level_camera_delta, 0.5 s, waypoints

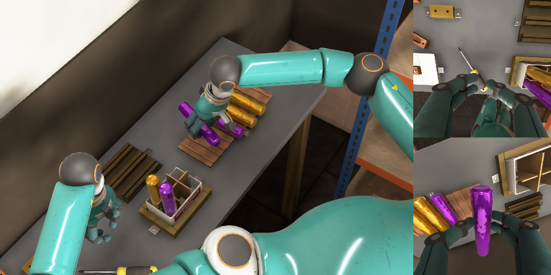R -75 1054 788, -27 96 11, -77 -15 -61, 26, tips 0 -22 145, 12 22 145, -12 21 146. L -282 1032 504, 0 100 -1, 61 1 80, 13, tips 0 16 146, 12 -15 146, -12 -14 147. Base. Camera 1190, -5 81 58, 100 6 0

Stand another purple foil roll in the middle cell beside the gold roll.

R478454458426568540485t500514495i500491497m500484495 L500500500500500500501t500501501i500500500m500500500 B500500500
